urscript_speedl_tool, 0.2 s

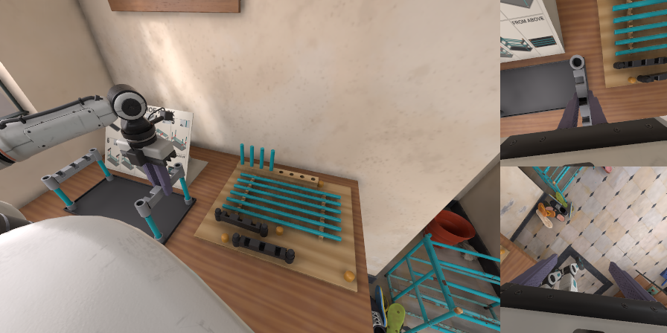R 470 307 -179, 0 100 0, 26 0 -97, 128. L -252 416 396, 1 100 0, 94 0 -33, 22. Base. Head 40 40. Camera 574, 0 64 77, 100 0 0

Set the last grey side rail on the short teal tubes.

speedl(in_tool([0.000, 0.000, 0.000, 0.00, 0.00, 0.00]), a=5) # right
rq_move(0) # right
speedl(in_tool([0.003, -0.004, 0.049, 0.00, 0.00, 0.00]), a=5) # left
rq_move(255) # left
set_base([0.000, 0.000, 0.00])
set_head([0.00, 0.00])
